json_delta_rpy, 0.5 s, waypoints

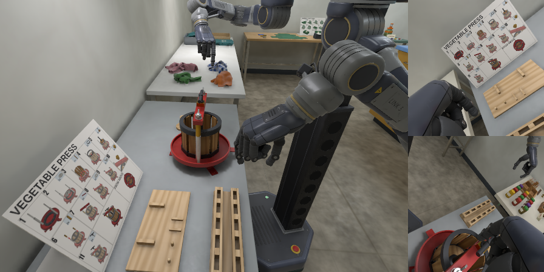R 339 -243 414, 0 0 -100, -14 99 0, 63, tips 15 -6 124, 15 99 125, 6 44 74, -10 40 66, -22 39 59. L 364 380 363, 0 -1 -100, -97 26 0, 30, tips 15 -16 124, 15 -78 125, 6 -44 74, -10 -40 66, -21 -39 59. Base. Camera 548 718 666, -17 -82 -55, -98 19 1

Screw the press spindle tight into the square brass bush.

{"right": {"position": {"x": -8.3, "y": -16.4, "z": 5.3}, "rotation": {"roll": -0.2, "pitch": 0.3, "yaw": 0.0}, "thumb": {"thumb_x": 0.1, "thumb_y": 0.1, "thumb_z": 0.0}, "index": {"index_x": 0.1, "index_y": 0.2, "index_z": 0.0}, "middle": {"middle_x": 0.0, "middle_y": 0.0, "middle_z": 0.1}, "ring": {"ring_x": -0.1, "ring_y": 0.7, "ring_z": -0.3}, "little": {"little_x": 0.2, "little_y": -0.1, "little_z": 0.0}}, "left": {"position": {"x": -0.3, "y": -0.1, "z": 0.2}, "thumb": {"thumb_x": 0.0, "thumb_y": 0.1, "thumb_z": 0.0}, "index": {"index_x": -0.1, "index_y": 0.3, "index_z": 0.0}, "middle": {"middle_x": 0.0, "middle_y": 0.3, "middle_z": 0.0}, "ring": {"ring_x": -0.1, "ring_y": 0.0, "ring_z": -0.1}, "little": {"little_x": 0.4, "little_y": -0.6, "little_z": 0.7}}, "base": {"forward": 0.1, "left": 0.0, "turn_left": 0.0}}
